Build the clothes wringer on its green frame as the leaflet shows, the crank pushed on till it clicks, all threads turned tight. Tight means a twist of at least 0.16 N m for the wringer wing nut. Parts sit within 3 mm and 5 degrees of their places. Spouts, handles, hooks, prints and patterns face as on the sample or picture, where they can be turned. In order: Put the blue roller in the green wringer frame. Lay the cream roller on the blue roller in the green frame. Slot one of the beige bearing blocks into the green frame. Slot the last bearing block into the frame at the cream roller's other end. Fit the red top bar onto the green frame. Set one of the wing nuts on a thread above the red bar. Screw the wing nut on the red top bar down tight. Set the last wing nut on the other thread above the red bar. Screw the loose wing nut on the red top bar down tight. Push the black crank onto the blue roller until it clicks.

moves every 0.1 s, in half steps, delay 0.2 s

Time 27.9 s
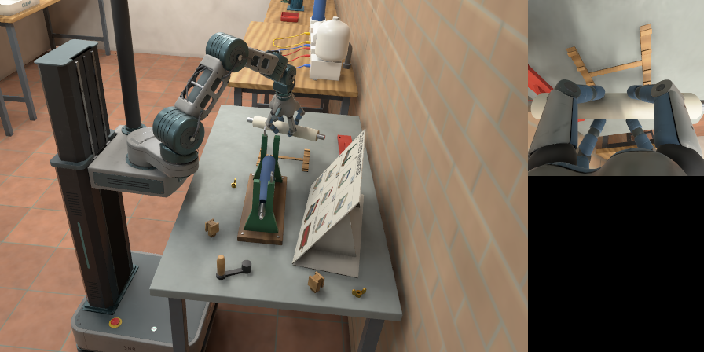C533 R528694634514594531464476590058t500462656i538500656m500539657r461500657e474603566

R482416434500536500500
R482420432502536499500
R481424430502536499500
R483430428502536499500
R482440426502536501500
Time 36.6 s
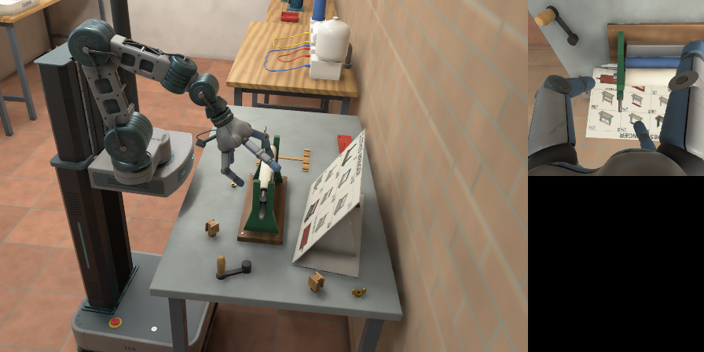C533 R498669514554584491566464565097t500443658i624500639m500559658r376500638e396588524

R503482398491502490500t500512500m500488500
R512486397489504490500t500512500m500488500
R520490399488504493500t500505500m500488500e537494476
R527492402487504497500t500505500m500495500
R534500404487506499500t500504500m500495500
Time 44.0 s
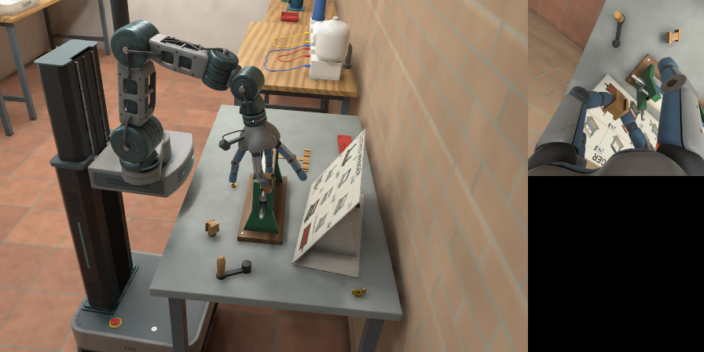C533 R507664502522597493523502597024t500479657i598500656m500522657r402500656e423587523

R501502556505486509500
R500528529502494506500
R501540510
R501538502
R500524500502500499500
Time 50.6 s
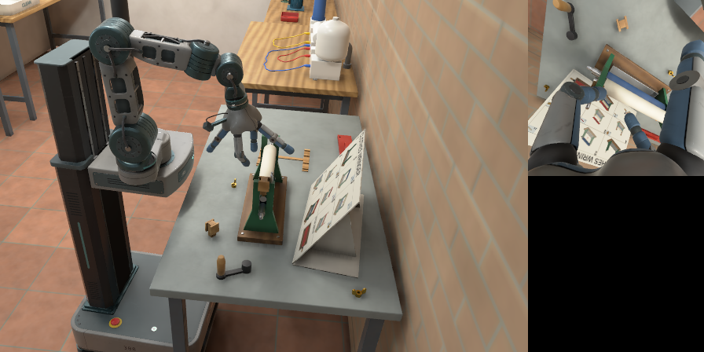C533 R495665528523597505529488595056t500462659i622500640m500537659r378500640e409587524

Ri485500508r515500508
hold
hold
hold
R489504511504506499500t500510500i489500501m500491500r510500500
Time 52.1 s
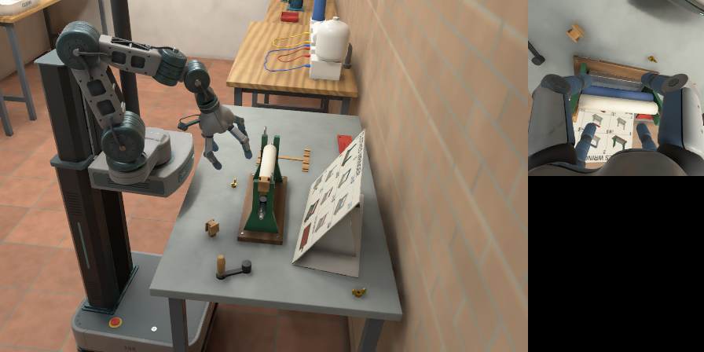C533 R479672544537592513555466576112t500437658i566500658m500568658r434500658e388589521

R471536483527524499500t500512500i488500500m500489500r512500500e486492547
R476538473527524499500t500512500i488500500m500488500r512500500e506490546
R480540464527524501500t500506500i488500500m500488500r512500500e528488534
R482542455527522501500t500506500i494500500m500487500r507500500e544492511
R484542448528522503500i494500499m500494499r506500499e552500486
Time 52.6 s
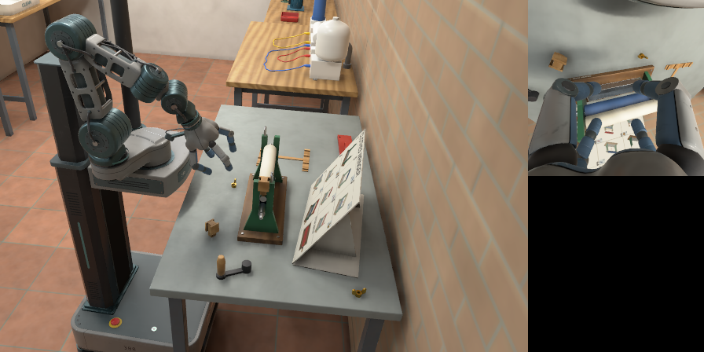C533 R471681542544586524570450552077t500456658i548500658m500552658r451500658e381587532

R485544444528522505500t500501499i498500499r502500499e552512463
R485546444528522505500t500505498i492500498m500493498r508500498
R486546442528522505500t500501500i498500500m500497500r502500500
R486546442528520505500t500504500i495500499m500494499r505500499
R485544446527518507500t500498501i501500501m500500501r499500501
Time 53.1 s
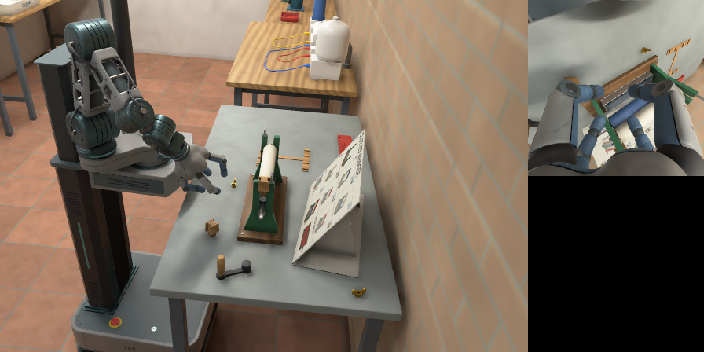C533 R466693529548580537579443521060t500462657i539500657m500541657r461500657e395589526

R486540450525518508500
R490536455522516506500
R492532463518512505500m500501500
R492524471514510505500
R494518477511508503500
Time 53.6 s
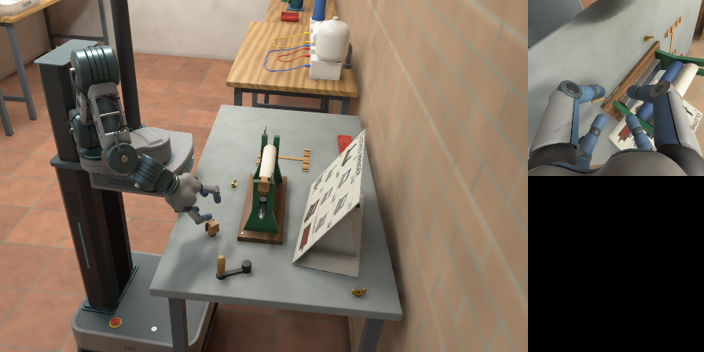C533 R463704515551572547584446493057t500462658i538500657m500538658r462500657e402599504

R497510488
hold
hold
R500500500
R499500498501500502500
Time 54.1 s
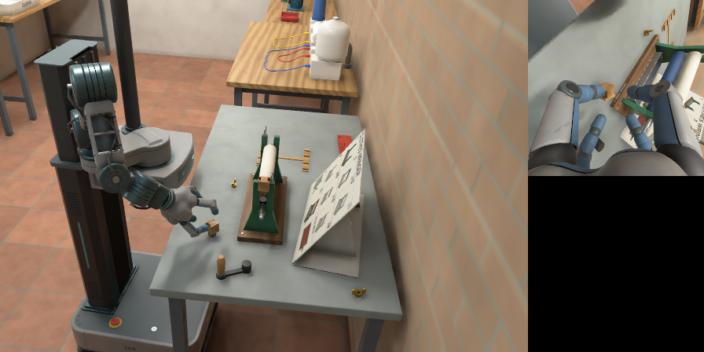C533 R462708510552569550584449484058t500462658i538500657m500539657r462500657e402604497

hold
hold
R509512512500502500500
R520526520
R520534521500502500500
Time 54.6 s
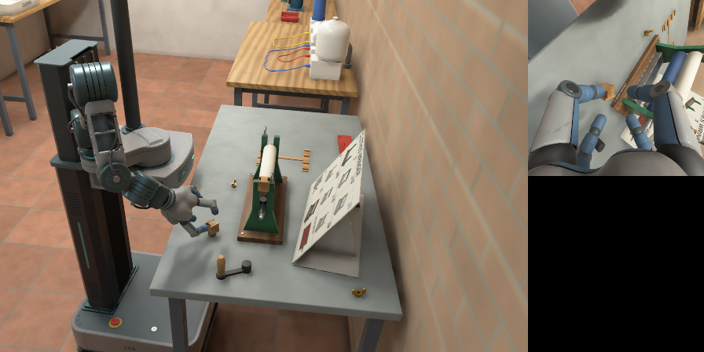C533 R462708510551569551585449484058t500462658i538500657m500539657r462500657e403604497

R515536519
R510536514
R508534506
R505530503498502501500
R503526503
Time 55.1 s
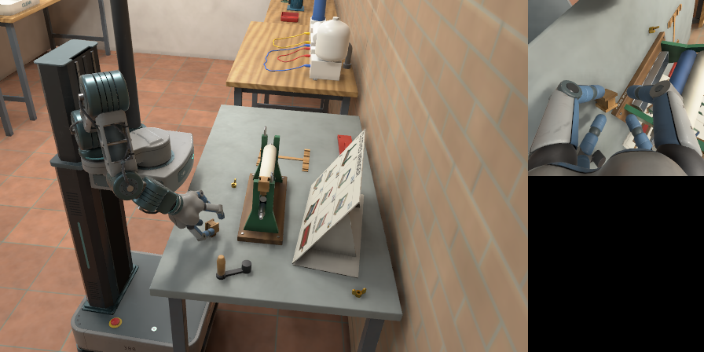C533 R466716514552569550584449483058t500461658i538500657m500539657r462500657e409608493

R501520504
R502516501
hold
R500502500
hold
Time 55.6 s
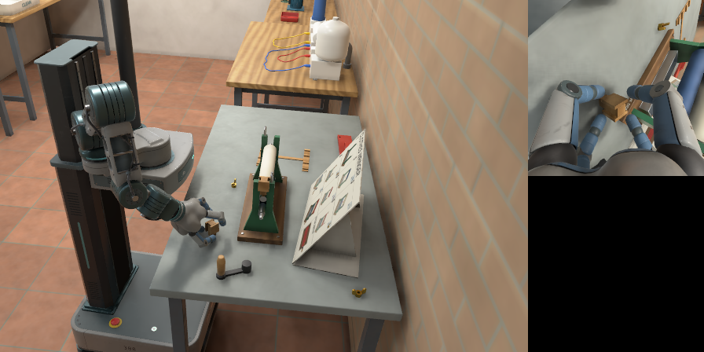C533 R467723515552570549584449482058t500461658i538500657m500539657r462500657e413613490

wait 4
R501500502
hold
hold
hold
Rt500505500i495500500m500495500r505500500
hold
Rt500505500i495500500m500495500r505500500
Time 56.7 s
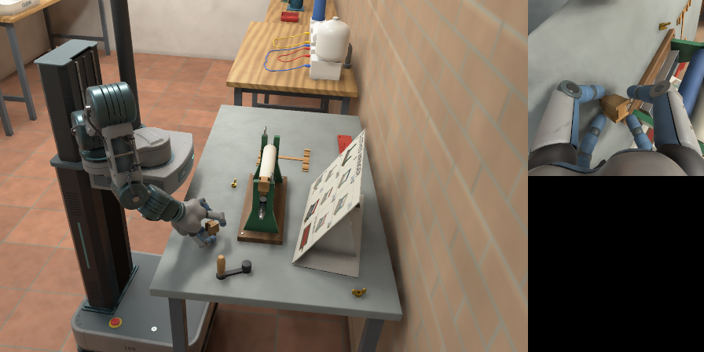C533 R467723515552570549584449482058t500462658i538500657m500538657r462500657e413613490

Rt500505500i495500500m500495500r505500500
Rt500505500i495500500m500495500r505500500
Rt500502499i496500499m500496499r504500499
Rt500506497i490500496m500489496r511500496
Rt500511495i483500492m500483492r518500492
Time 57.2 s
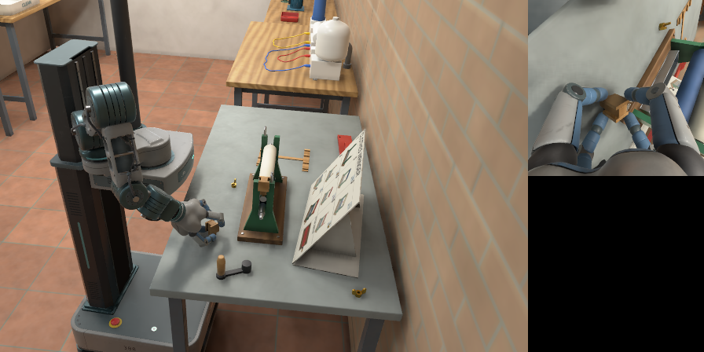C533 R467723515552570549584449482046t500468658i532500658m500533658r467500658e413613490

R500490500t500512495i482500492m500481492r519500492
R500474500
R502458506m500483493r517500493
R508446514501504502500
R516438529503508503500
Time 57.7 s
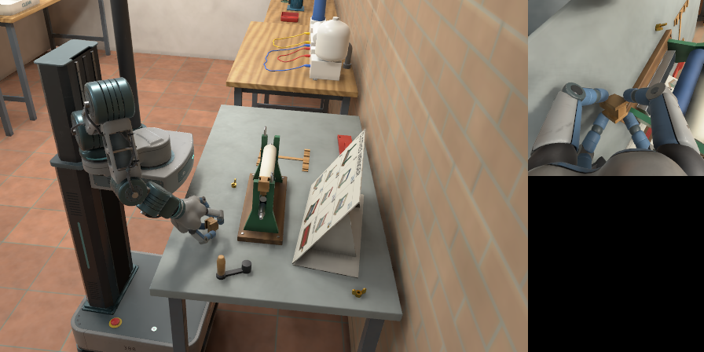C533 R467719515552570549584449482042t500470656i530500657m500531657r469500657e412611491

R526432543503512503500e484446571
R534428555502516506500e477450591
R539424566502520508500e470454603
R542424572504522507500e463456599
R544424571505522505500e457464588
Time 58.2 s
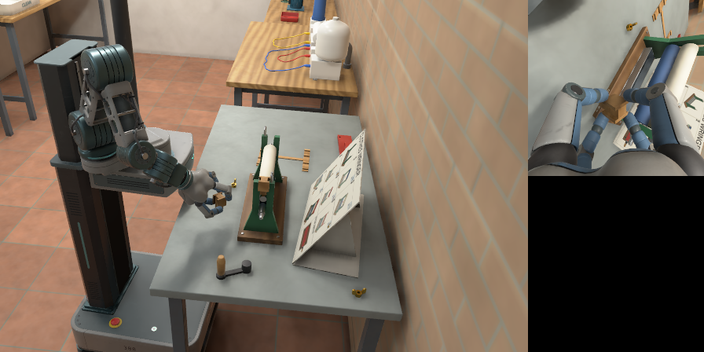C533 R473702526554572544584453472042t500470656i530500657m500531657r469500657e408597508

R544426571505522505500
R542426572503522505500
R544426571504522507500
R544426571505524505500
R545426573505524503500e473494501
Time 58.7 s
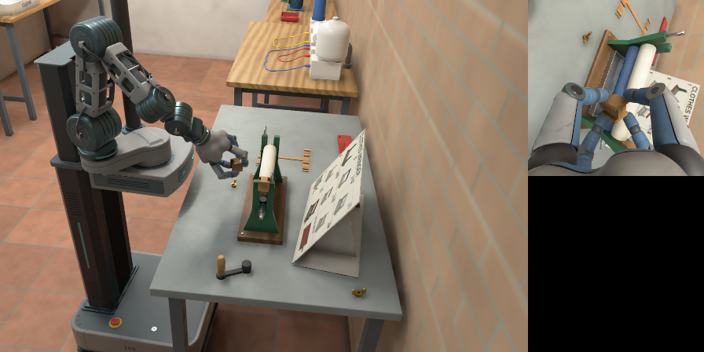C533 R485681545558574534579459454042t500470656i530500657m500531657r469500657e396588531

R545428575505524503500e492496479
R544436571502524501500e515500465
R538446562502522499500e541502445
R534454557500520500500e574502430
R534464551498518499500e608504433
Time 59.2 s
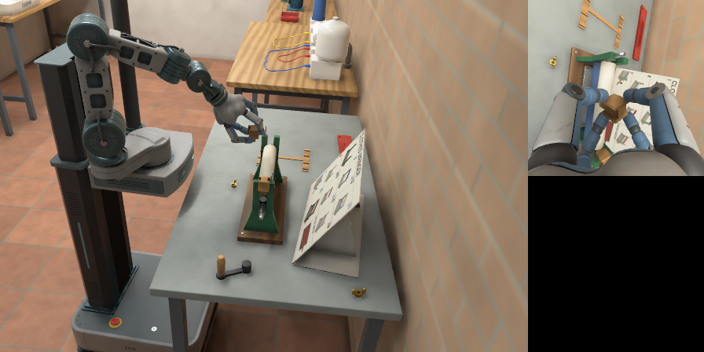C533 R497663565562574524568463437042t500470656i530500657m500531657r469500657e392587529

R534474551495518497500e629504457
R530480550493518496500e631502494
R529490548490520494500e621498536
R529504548485520492500e605494573
R529522546483520490500e586494595
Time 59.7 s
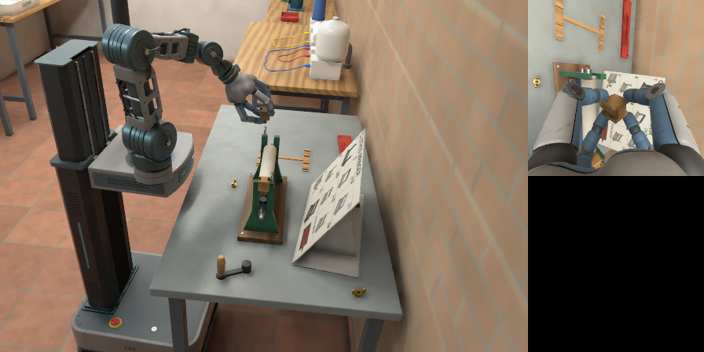C533 R505654579567574512556461427042t500470656i530500657m500531657r469500657e420587517

R525538539485516492500e567498596
R517550524490512494500e548500578
R507552511495506495500t500509497e528502550
R502548501
R499540498
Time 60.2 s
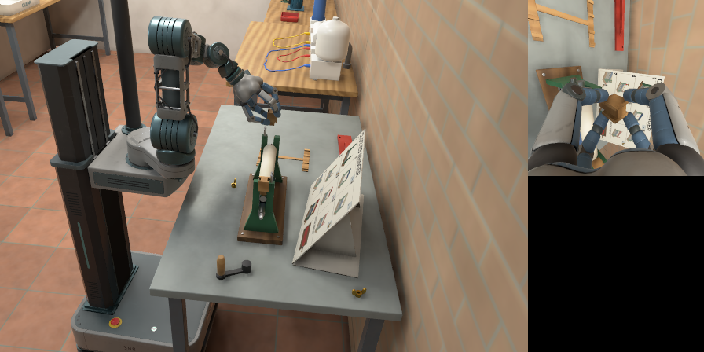C533 R512662588571570494543450425042t500470656i530500657m500531657r469500657e441587537

R499528498
hold
hold
hold
hold
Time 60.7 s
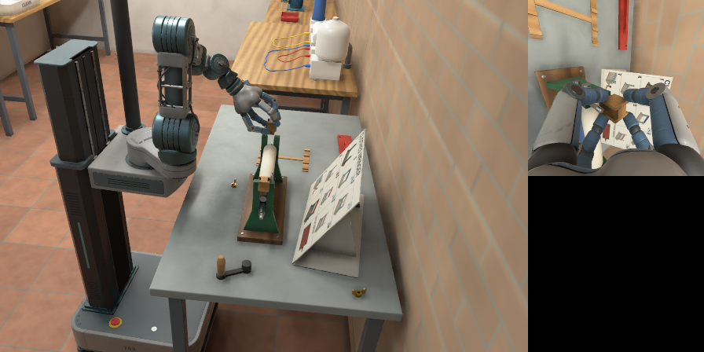C533 R512670588572569494542449425042t500470657i530500657m500531657r469500657e442587543

hold
R500502500499500502500
R500506500
R500510500501500504500
R499510498
R499508498501500502500
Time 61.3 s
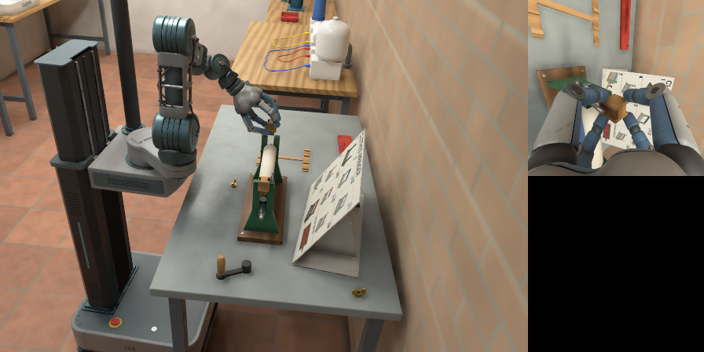C533 R512671588571570493543449425042t500470657i530500657m500531657r469500657e443587543

R498510501
R500512500
R500510500
R500510500
R500510500
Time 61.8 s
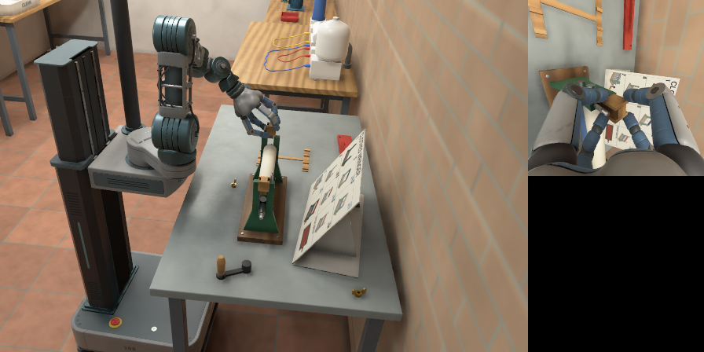C533 R511674588570571494544450425042t500470656i530500657m500531657r469500657e443587544

R500512500
R500510500
R500510500
R500510500
R500512500m499482493r518501493
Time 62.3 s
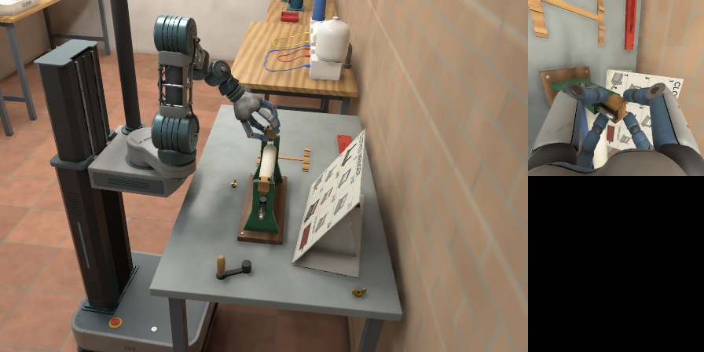C533 R512677588570571494544450425042t500470656i530500657m500531657r469500657e443588546

R500512500
R500510500
R500510500
R498510501
R498510499
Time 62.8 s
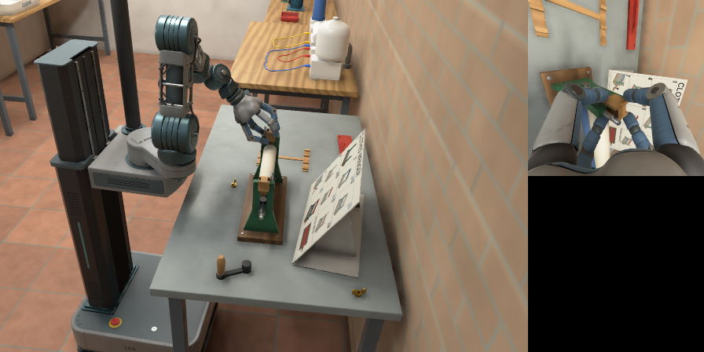C533 R512679588570571494544450425042t500470657i530500657m500531657r469500657e443588548

R499512498
R500512500i484501493m499482492r518501492
R500508500i484501493m499482492r518501492
R500500500i484501493m499482493r517501493
Ri483501493m499483493r517501493
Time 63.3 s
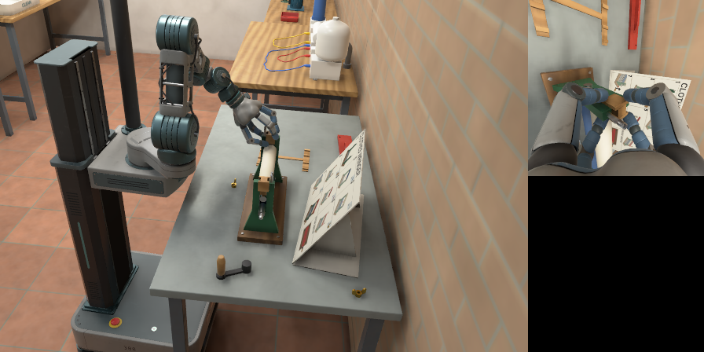C533 R511682588570571494543450425042t500470657i530500657m500531657r470500657e444588550

hold
hold
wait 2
Rt500506498i490500496m499489496r511500496
Rt500501500i498500500m500498500r502500500
Rt500498500i502500500m500502500r498500500
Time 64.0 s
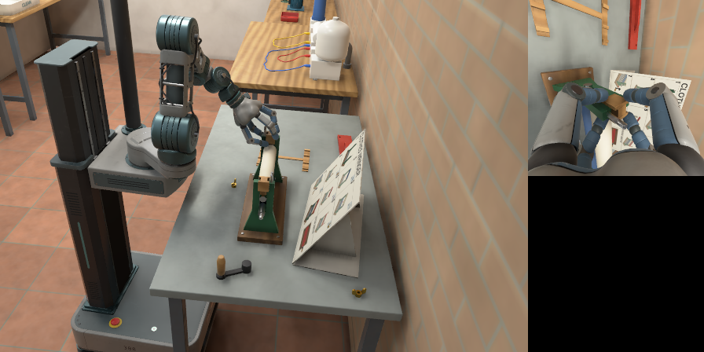C533 R511682588570571494544450425042t500470657i530500657m500531657r470500657e444588549

Rt500496500i504500500m500504500r496500500
Rt500496500i504500500m500504500r495500500
Rm500503500
Rt500498500
Rr495500501
